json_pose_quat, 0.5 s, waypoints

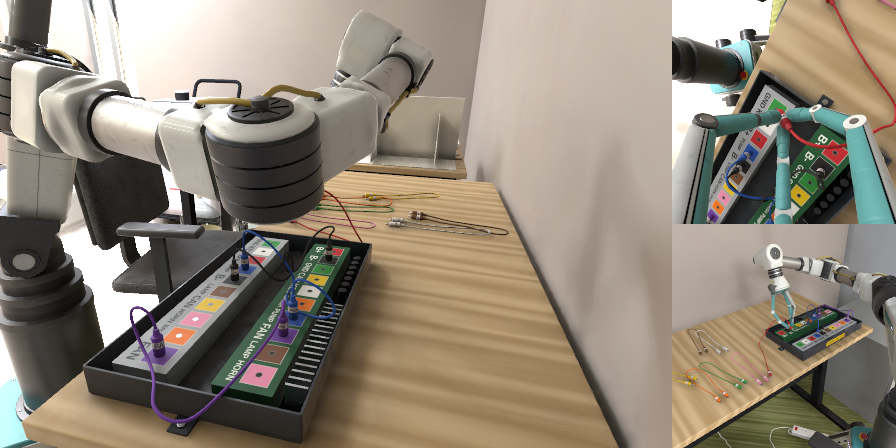R 457 -222 127, -32 28 -90, 68 -60 -43, 8, tips 0 -10 198, 9 5 199, -10 4 199. Base. Camera 186 -887 346, 44 82 -36, 89 -46 2
{"arm": {"position": [0.457, -0.222, 0.127], "rotation": [0.200, -0.889, -0.402, 0.091], "gripper": 0.008, "thumb": [0.000, -0.010, 0.198], "index": [0.009, 0.005, 0.199], "middle": [-0.010, 0.004, 0.199]}, "base": [0.000, 0.000, 0.000]}

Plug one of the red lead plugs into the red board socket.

{"arm": {"position": [0.495, -0.286, 0.112], "rotation": [-0.140, -0.900, -0.407, -0.064], "gripper": 0.009, "thumb": [0.000, 0.006, 0.192], "index": [-0.011, -0.008, 0.189], "middle": [0.011, -0.008, 0.189]}}
